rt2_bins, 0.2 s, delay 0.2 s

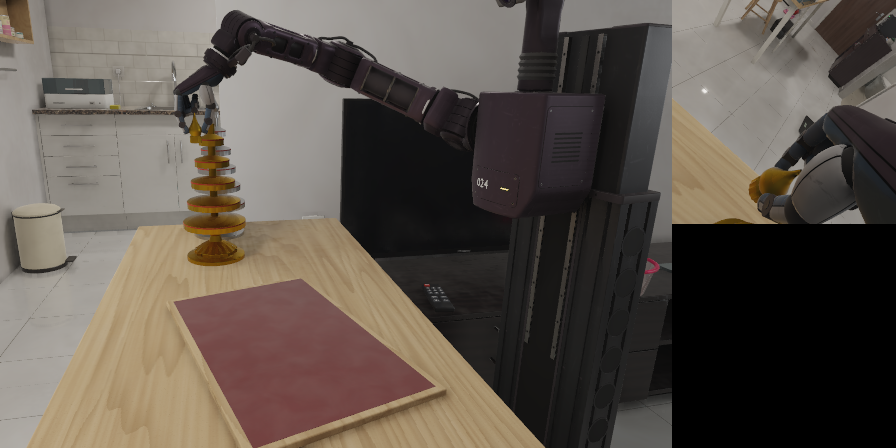R 630 -258 288, 0 0 -100, 99 -12 0, 12, tips 13 22 104, 13 54 105, 6 38 53, -8 36 47, -19 35 43. Base. Camera 764 722 372, -39 -88 -27, -92 40 2

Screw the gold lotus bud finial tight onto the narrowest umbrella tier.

0 118 111 140 128 128 128 255 128 128 128 128 128 128 128 128 128 128 128 128 128 128 128 128 128 128
